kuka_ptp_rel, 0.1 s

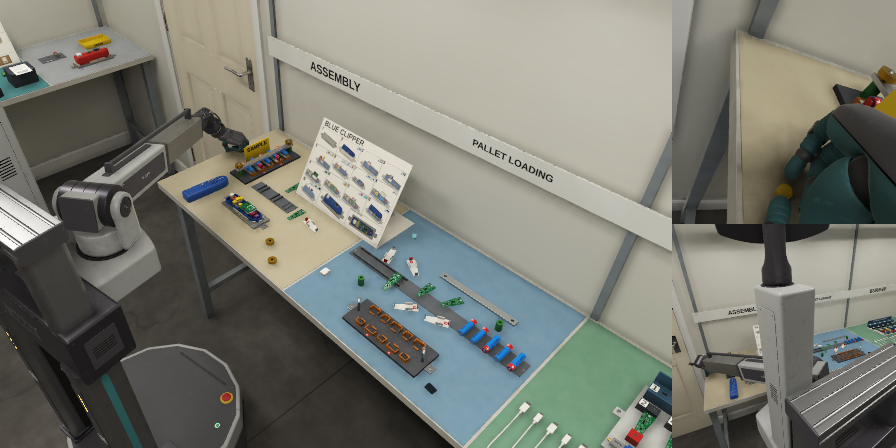R joints -27 77 287 -36 -59 85, 834 305 820, 11 13 -98, 76 -66 0, 3, tips 18 32 104, 18 65 105, 7 36 86, -9 31 78, -18 32 70. Torso joints 682. Base. Camera -482 -1186 2065, 61 46 -65, 59 -81 -1

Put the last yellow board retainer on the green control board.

GRIP(0.0)
SET_index({index_x 0.3, index_y -1.0, index_z -0.6})
SET_middle({middle_x 0.3, middle_y -0.2, middle_z -0.9})
